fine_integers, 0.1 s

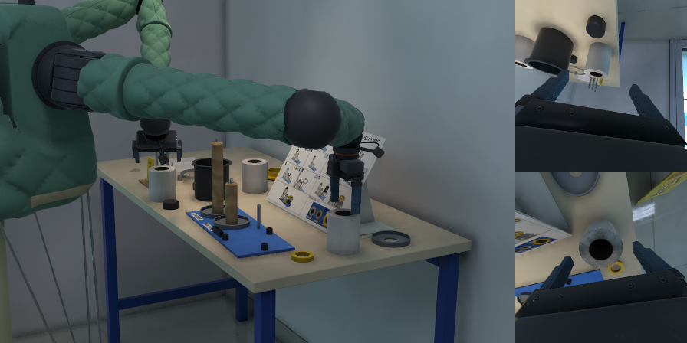R 687 -454 126, 0 0 -100, -32 -95 0, 108. L 491 122 169, 40 61 -68, -83 55 0, 110. Base. Camera -720 -1828 697, 61 75 -24, 78 -63 0
68666,-45391,12627,-30970,5159,44,10797,49097,12242,16929,-11255,20913,4883,11000,0,0,0

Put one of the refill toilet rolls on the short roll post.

68607,-45487,12617,-30958,5162,44,10797,52275,17103,16762,-12238,20412,5317,11000,-3,2,2
